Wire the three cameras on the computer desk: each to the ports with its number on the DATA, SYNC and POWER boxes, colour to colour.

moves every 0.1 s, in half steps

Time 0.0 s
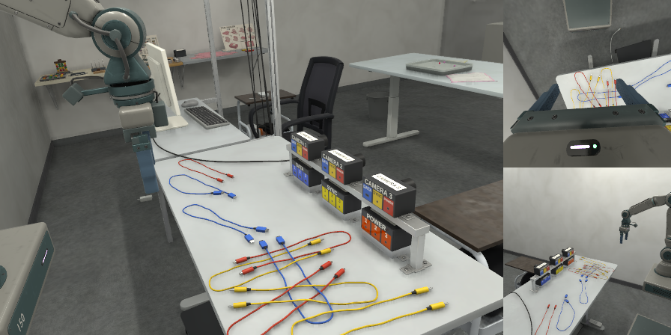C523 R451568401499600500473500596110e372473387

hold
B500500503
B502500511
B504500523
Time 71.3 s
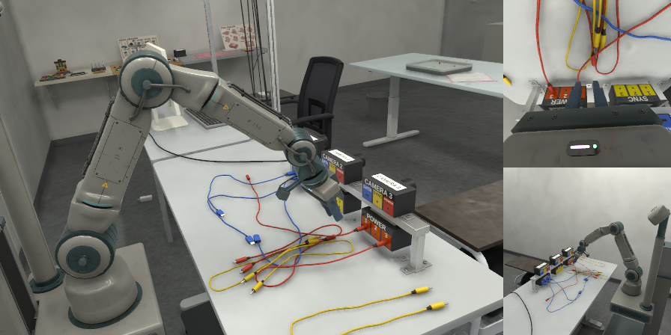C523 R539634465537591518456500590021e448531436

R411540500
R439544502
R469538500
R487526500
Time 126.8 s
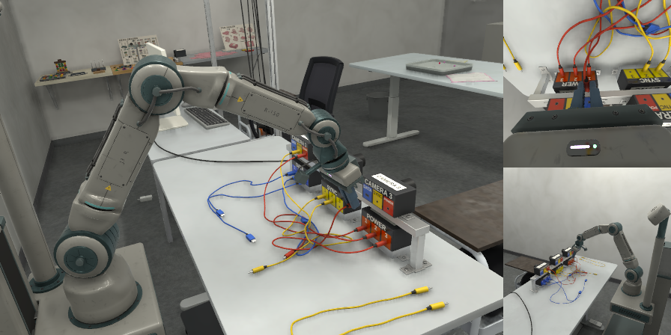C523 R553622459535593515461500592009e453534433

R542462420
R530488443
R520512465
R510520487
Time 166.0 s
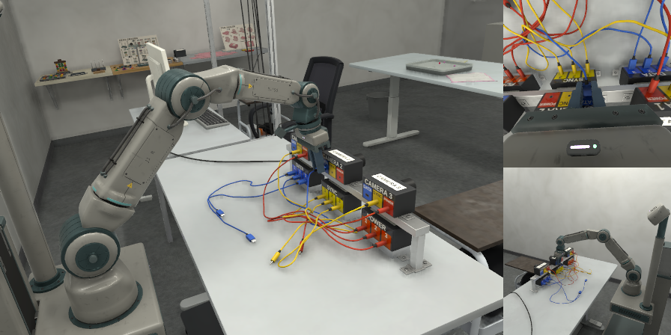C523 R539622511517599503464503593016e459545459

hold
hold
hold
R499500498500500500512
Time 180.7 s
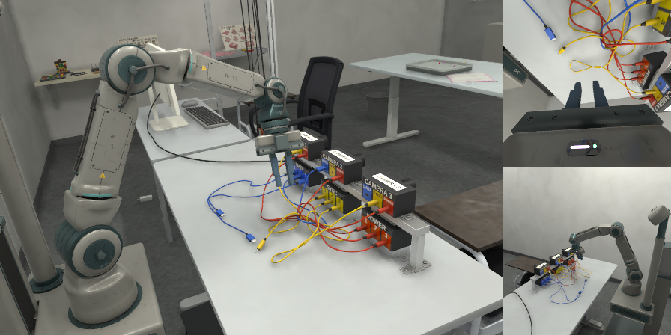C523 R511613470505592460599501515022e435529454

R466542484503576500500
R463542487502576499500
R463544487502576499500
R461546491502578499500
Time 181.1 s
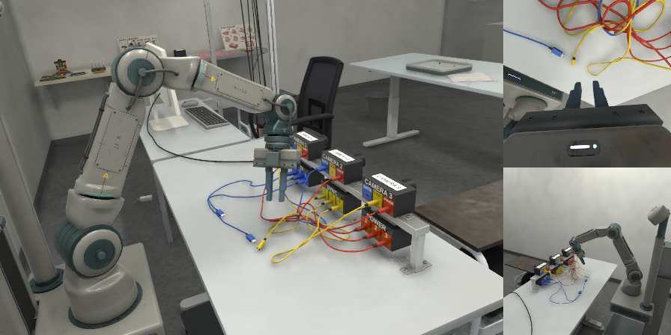C523 R503621467485592464592500461022e438531457

R460552490503572500500
R456568488502562499500
R461574488502544499500
R472570492502522499500
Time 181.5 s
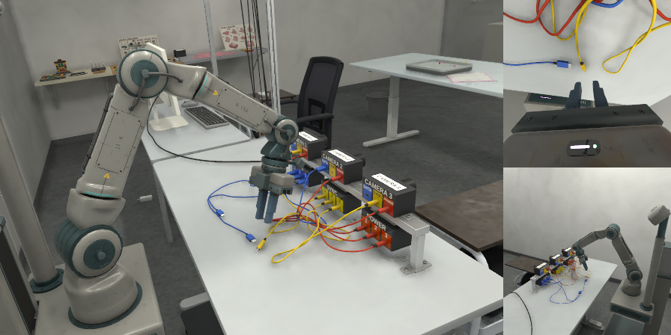C523 R495634465472592474567500426022e440533458

R486554496
R493534498
R500516500
R503508500
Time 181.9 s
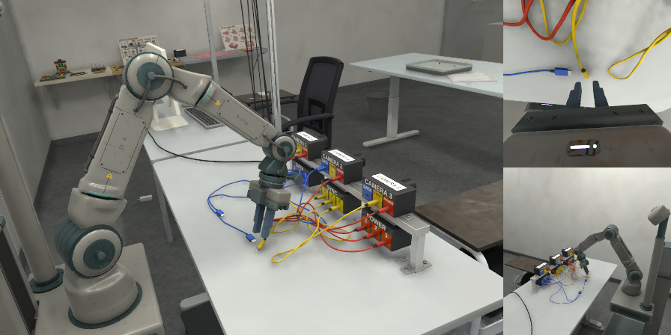C523 R493642464472593476565500424022e442534460

hold
hold
hold
hold
R497508500506490492500
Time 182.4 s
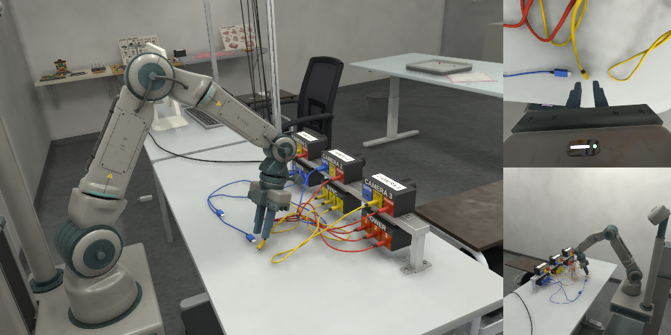C523 R493643464472593476565500424022e443534460

R494516502516480484500
R495522504523474478500
R498524504525474477500
R500528503518482485500
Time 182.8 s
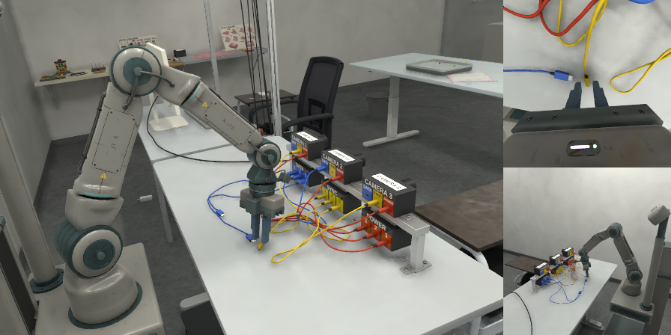C523 R492647465488598485576500435022e437530454

R498526501508492494500
R500520500502498499500
R498510501500498500479
hold
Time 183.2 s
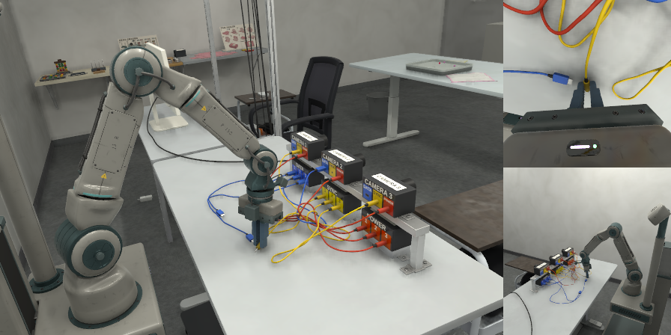C523 R492651465491599488579500439010e438530454

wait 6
R502502499
hold
hold
R503476500
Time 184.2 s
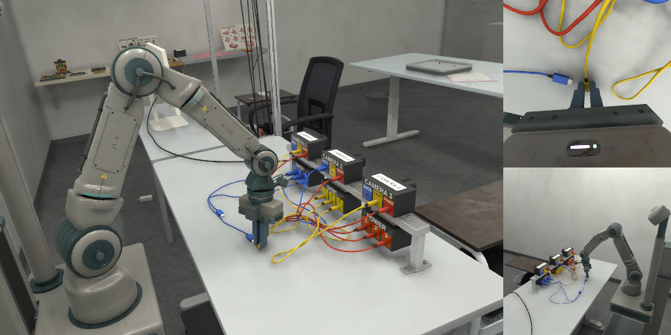C523 R492651465491599488579500439010e438530454

R505450503500498500500
R509420511498484501500
R517406517497466503500
R521412522493444504500
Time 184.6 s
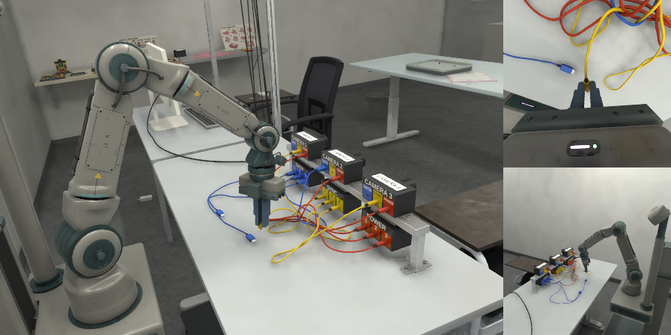C523 R495637467492599487585500448010e432527450

R522426520491430505500
R522438520490422503500
R524442519490420501500
R525444521489420499500
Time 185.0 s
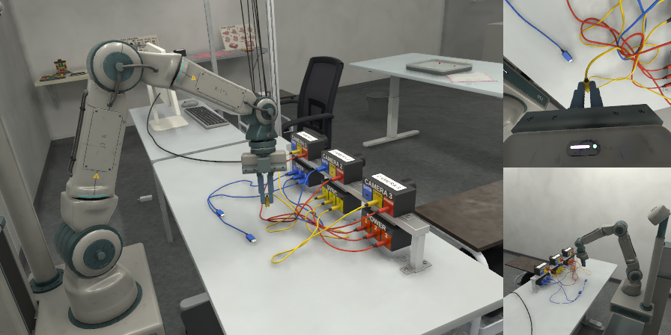C523 R500622472501597477600500506010e430526449

R527446522490422498500
R528446524490422498500
R529448525492420496500
R535450528492420494500
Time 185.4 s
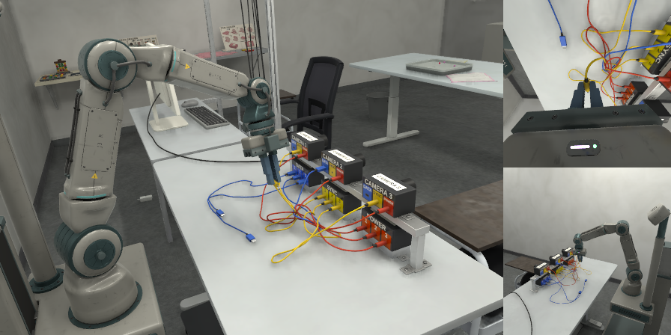C523 R505612476514596475585501552010e427524447

R537454531494420492500
R542464538494420492500
R548480541495422491500
R552500540497422490500
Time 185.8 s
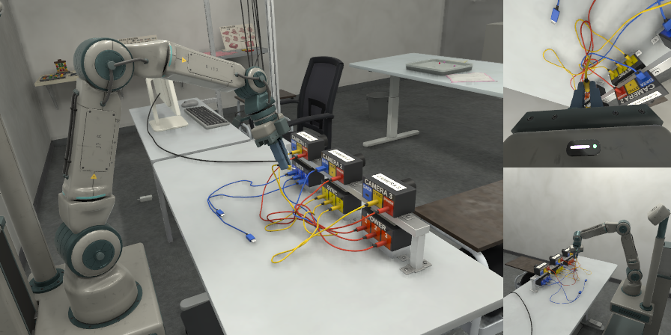C523 R515605485533593486538501593010e426524446

R554514539497420490500
R555522540499420490500
R557526543499422490500
R567532545502430490500
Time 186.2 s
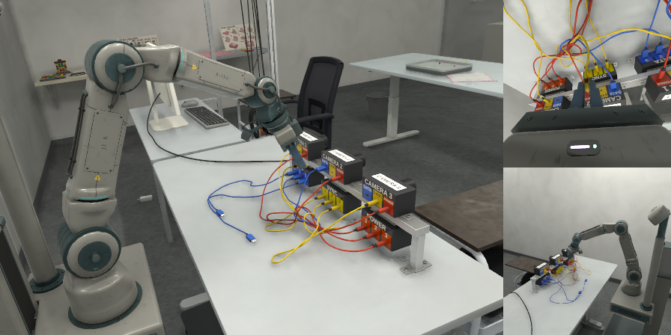C523 R525609492541591504490501599010e431525445

R574542550502442493500e575530502
R565550539502466496500
R546550527
R521536516502498499500
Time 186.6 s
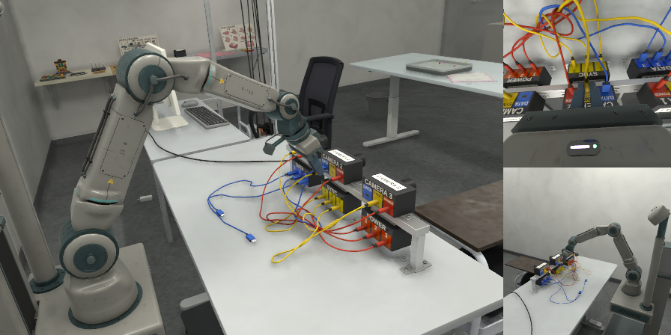C523 R538619501541590516463500593010e444531447

R509522508
R503510500
R503506500
hold
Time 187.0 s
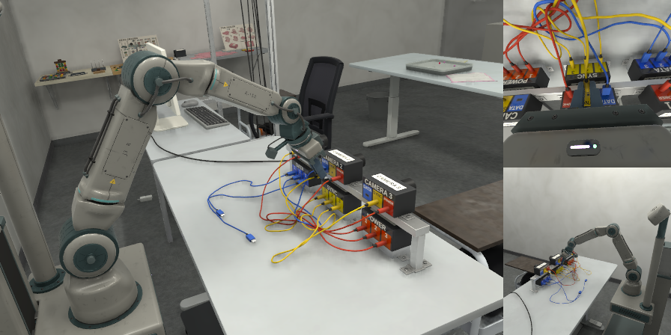C523 R539621501541590516463500593010e446533449

R500500500
hold
hold
R504498502
R508498504
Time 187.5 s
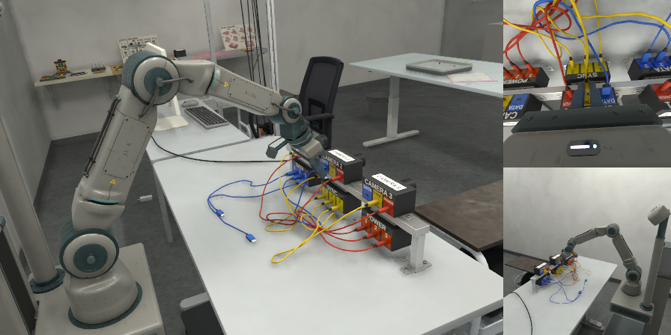C523 R540621501541590516463500593010e447533449

R510498505498500501500
R508500504
R510500502
R511500504
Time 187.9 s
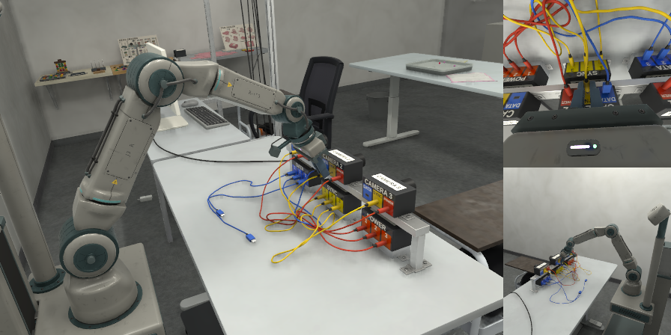C523 R542621502541590516463501593010e448534450

R514498504
R514498507
R516498507
R518498509
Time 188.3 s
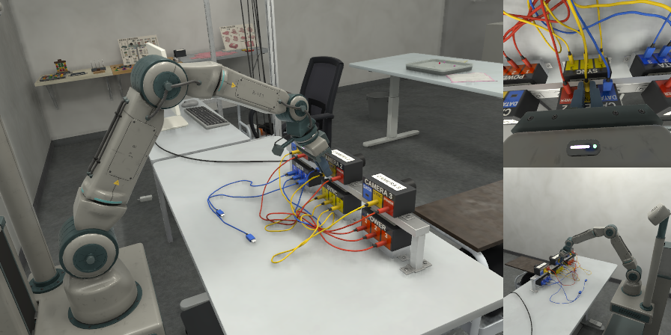C523 R543621503540591515463501593010e450536450

R521498509
R523498509
R519498507
hold
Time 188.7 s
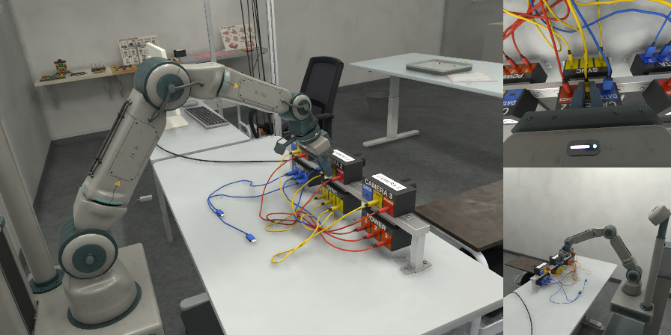C523 R544621503539591514463501593010e452537451

hold
R514498507
R508498504
R501498502
R497498500
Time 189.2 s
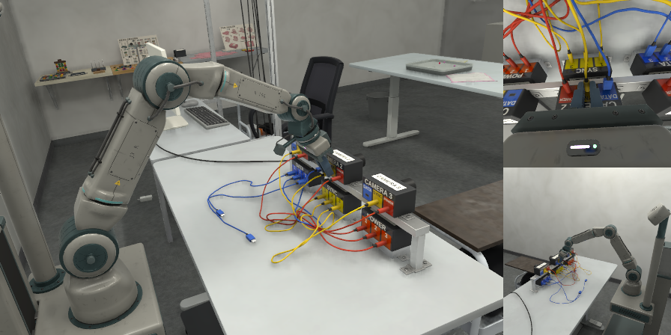C523 R544621503540590515463501593010e451536451

hold
hold
R499498498502500499512
hold
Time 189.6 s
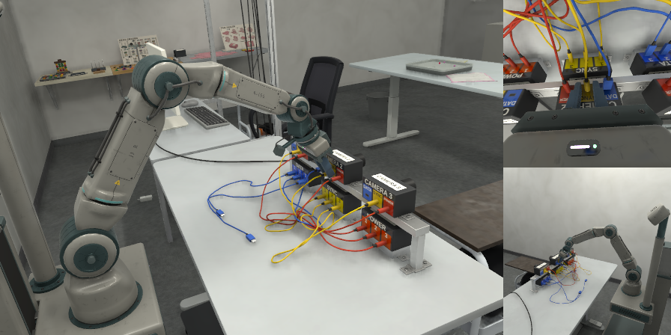C523 R544621503541590516463500593022e451536450

hold
hold
R497496500
R489476496
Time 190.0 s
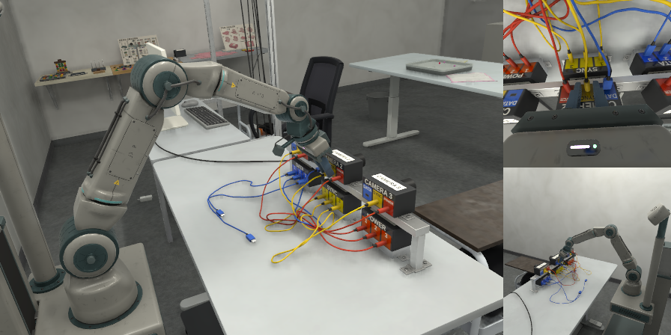C523 R544620503541590516463500593022e450535450

R477454491500504500500
R446442480498516501500
R418446468498530501505
R401464460500552503500
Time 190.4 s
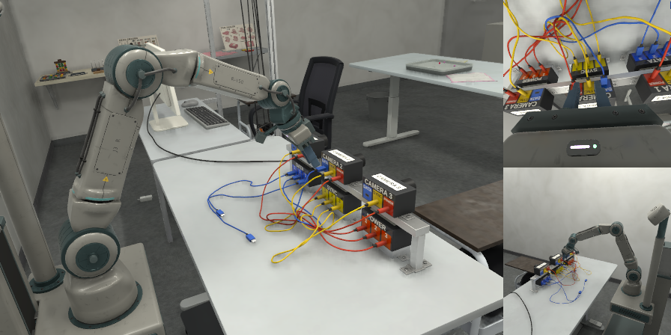C523 R531610498543590510477501597027e439529448

R401484458501568504500
R403506456500578506500
R404522455500580506500
R412542454500582506500
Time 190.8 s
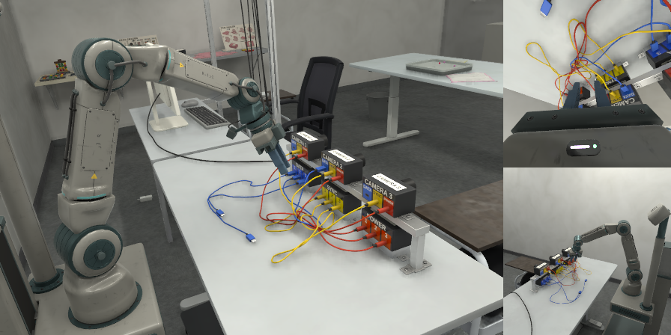C523 R511611489539591487530500595027e425524447

R417558455500582506500
R421568457501580504500
R424572460503578503500
R427582460503568503500
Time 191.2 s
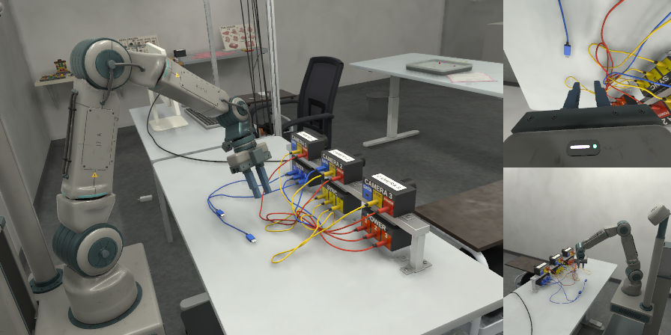C523 R495625481525592470576500565027e423524450

R431588464503554503500
R448582473501532502500
R471568485
R488546495
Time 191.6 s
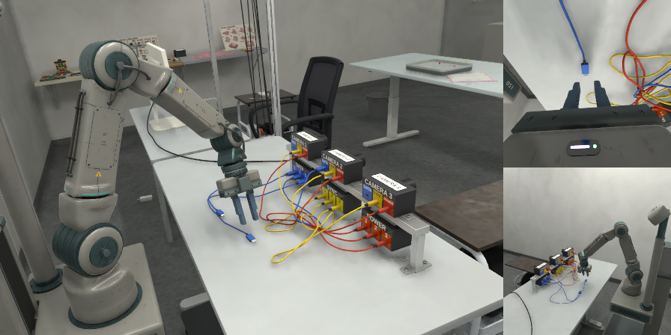C523 R486641476518592466587500549027e425526454

R496526498
R500510500
R500504500
hold
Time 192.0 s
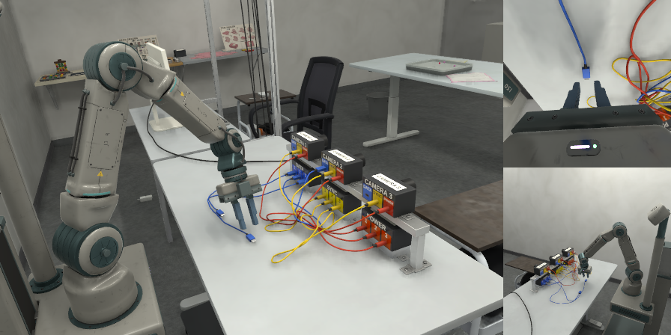C523 R486643476518592466587500549027e426527456

R500500500
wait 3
R500516500500502500500
R497534500
R497544500498502501500
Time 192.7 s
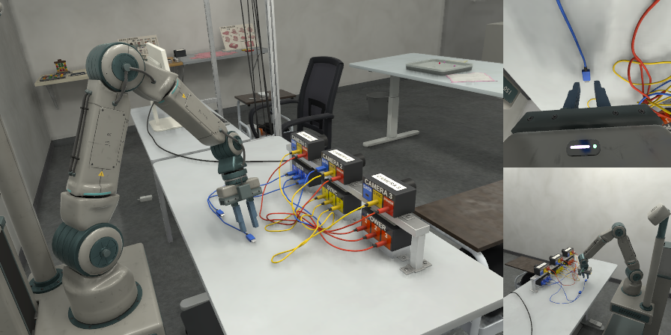C523 R486645476518592466588500548027e428528458

R500542500500502500500
R500528500
R500512500
hold
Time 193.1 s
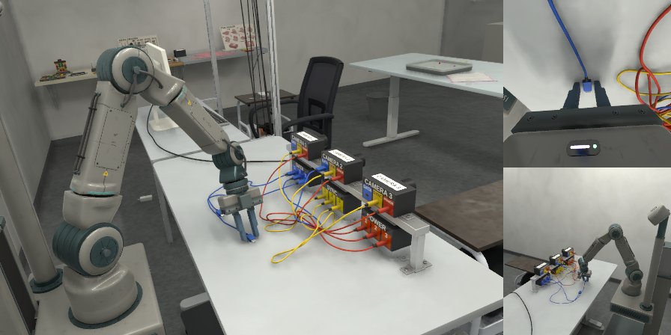C523 R486652476518592466588501547027e430530462

hold
R500500500500500500473
R500500500
hold
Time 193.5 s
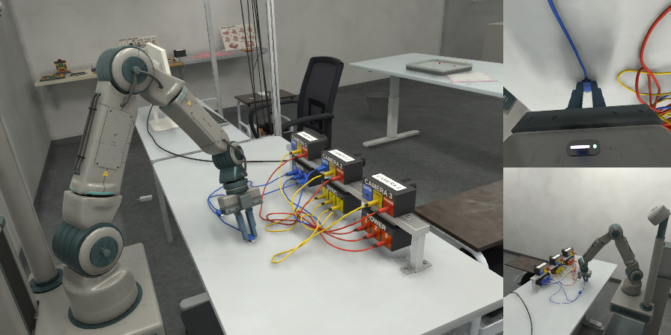C523 R486652476518592466588500547015e430530462

hold
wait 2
R503474500
R511446501500498500500
R538420499500486500500
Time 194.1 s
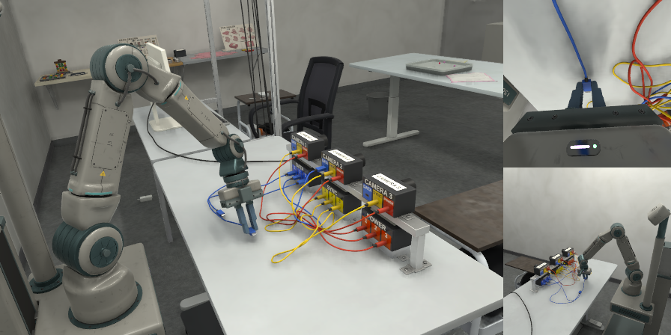C523 R487645476518592467587500549015e428528459

R568412500498470501500
R596418502500448500500
R608430503500430500500
R611438498500420500500
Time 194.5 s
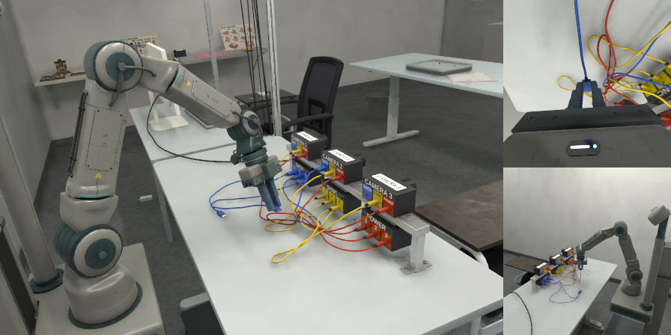C523 R507629476529593476562501579015e428526451

R607434496500418500500
R599428490502416499500
R595424485500416497500
R594436475500416497500
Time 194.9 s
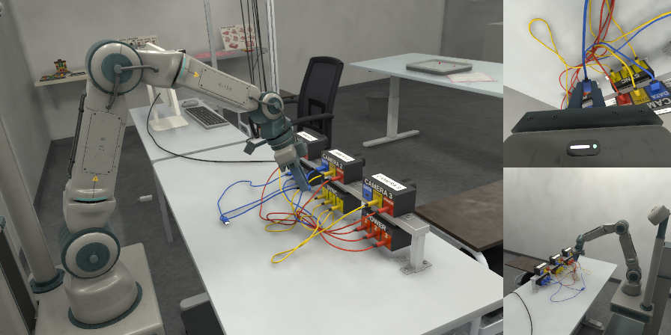C523 R527615474537593497508500600015e431525443

R599456469500418500500
R606490458500432500500
R607518454499448498500
R584540463499470498500
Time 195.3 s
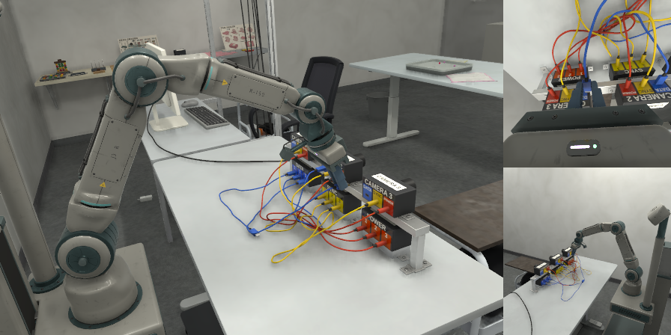C523 R548614466534593513465500594015e445530436

R555546475
R525536489
R509524498
R504510502
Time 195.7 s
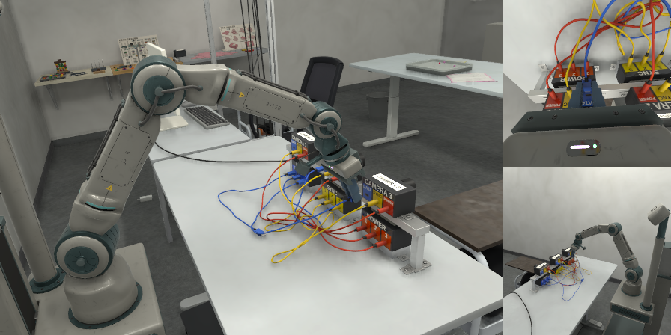C523 R553621463535593513463500593015e453534435

hold
hold
R500500500
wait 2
R508500504502498499500
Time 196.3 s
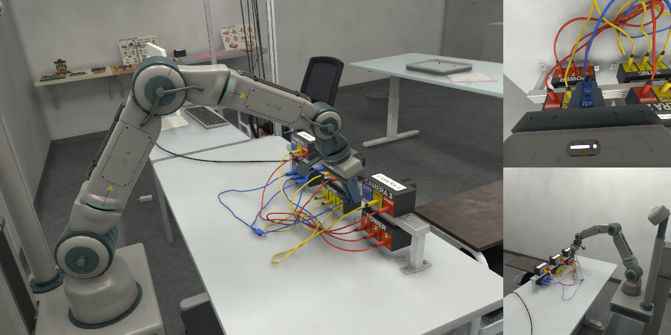C523 R554621464535593513463500593015e454535435

R515500506
R518502506
R512500505
R511498504
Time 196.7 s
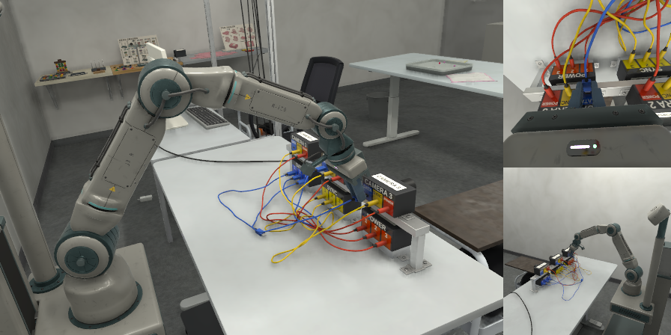C523 R557621465535593514463500593015e456536435

R511500504
R512500505
R515500506
R519500507
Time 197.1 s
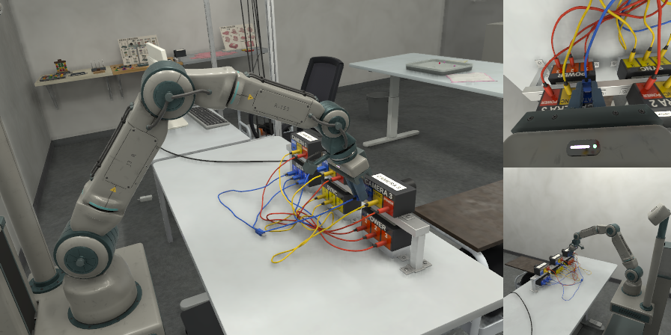C523 R558621465534593514463500593015e458537436

R521500509
R525500511
R527500511
hold
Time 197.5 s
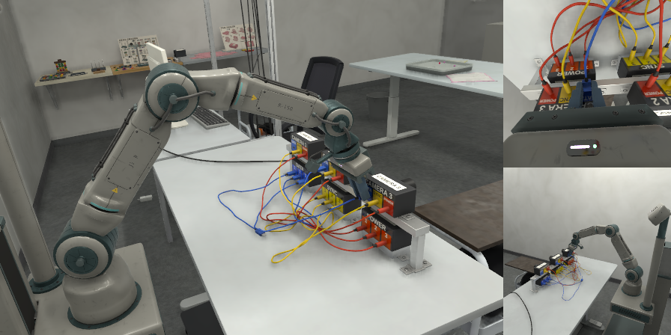C523 R559621466533594513463500593015e459539436

R521500509
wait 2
R515500506
R508500504
R503500500
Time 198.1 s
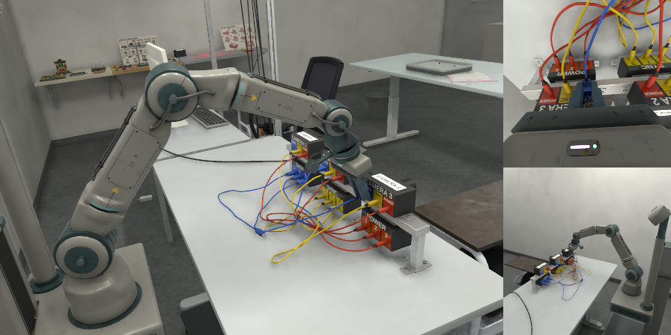C523 R559621466533593513463500593015e459538436

R497500500
R497500500
R497500500
hold
hold
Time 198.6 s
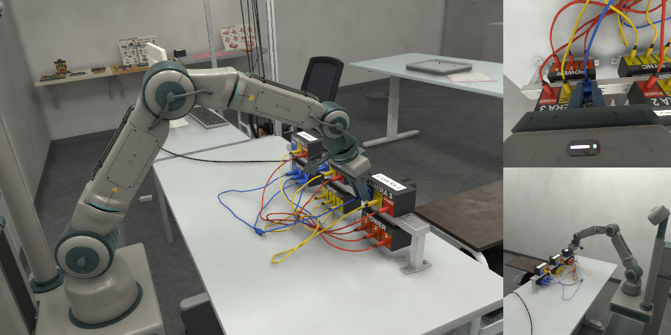C523 R559621466535592514463500593015e458537436

R497500500500500500512
hold
hold
hold
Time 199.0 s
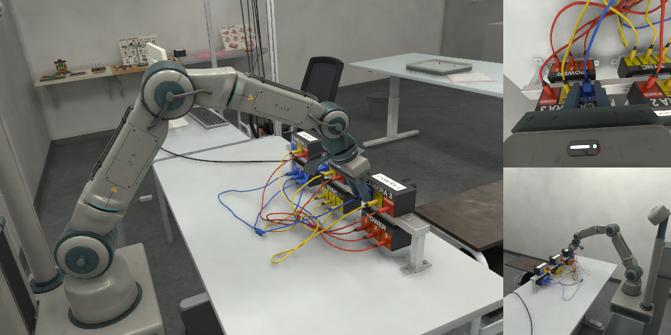C523 R559621466535592514463500593027e457537436

R494488500
R486466499
R464452504500504500500
R434456514500512500500
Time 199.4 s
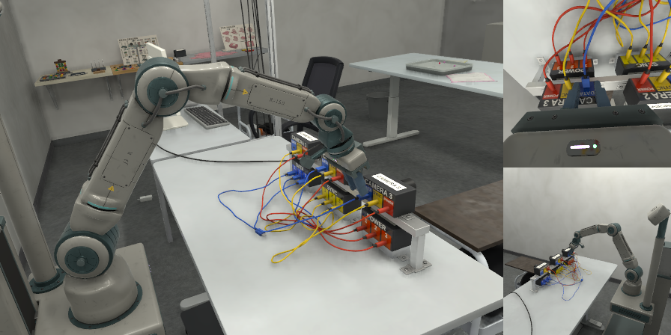C523 R555616466535592514464500593027e453534436

R410472524500530500500
R395490528498554501500
R394510529500570503500
R394522529500576503500
